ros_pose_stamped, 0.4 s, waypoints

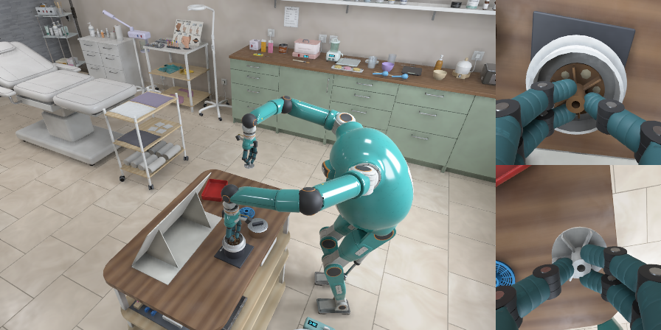R 552 -86 977, 1 0 -100, -49 -87 0, 4, tips 0 -12 145, 12 10 146, -12 8 146. L 580 369 903, -1 0 -100, 29 96 -1, 4, tips 0 12 145, 12 -10 147, -12 -9 146. Base. Camera 427 1295 1929, 8 -81 -58, -100 -9 -1
right_pose: {position: {x: 0.5520, y: -0.0858, z: 0.9767}, orientation: {x: 0.967, y: -0.253, z: 0.004, w: 0.000}}
right_gripper: {position: 0.0035}
right_thumb: {thumb_x: 0.0000, thumb_y: -0.0116, thumb_z: 0.1450}
right_index: {index_x: 0.0115, index_y: 0.0099, index_z: 0.1464}
right_middle: {middle_x: -0.0115, middle_y: 0.0081, middle_z: 0.1462}
left_pose: {position: {x: 0.5803, y: 0.3694, z: 0.9032}, orientation: {x: -0.146, y: -0.989, z: 0.002, w: 0.004}}
left_gripper: {position: 0.0045}
left_thumb: {thumb_x: 0.0000, thumb_y: 0.0121, thumb_z: 0.1454}
left_index: {index_x: 0.0115, index_y: -0.0095, index_z: 0.1469}
left_middle: {middle_x: -0.0115, middle_y: -0.0094, middle_z: 0.1465}
base: {forward: 0.0000, left: 0.0000, turn_left: 0.000}

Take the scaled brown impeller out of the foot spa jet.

right_pose: {position: {x: 0.5518, y: -0.0861, z: 0.9771}, orientation: {x: 0.967, y: -0.253, z: 0.004, w: 0.000}}
right_gripper: {position: 0.0000}
right_thumb: {thumb_x: 0.0000, thumb_y: 0.0002, thumb_z: 0.1400}
right_index: {index_x: 0.0115, index_y: -0.0004, index_z: 0.1421}
right_middle: {middle_x: -0.0115, middle_y: -0.0007, middle_z: 0.1424}
left_pose: {position: {x: 0.5797, y: 0.3680, z: 0.9355}, orientation: {x: -0.146, y: -0.989, z: 0.001, w: 0.005}}
left_gripper: {position: 0.0000}
left_thumb: {thumb_x: 0.0000, thumb_y: 0.0020, thumb_z: 0.1412}
left_index: {index_x: 0.0115, index_y: -0.0017, index_z: 0.1439}
left_middle: {middle_x: -0.0115, middle_y: -0.0031, middle_z: 0.1443}
base: {forward: 0.0004, left: 0.0000, turn_left: 0.000}
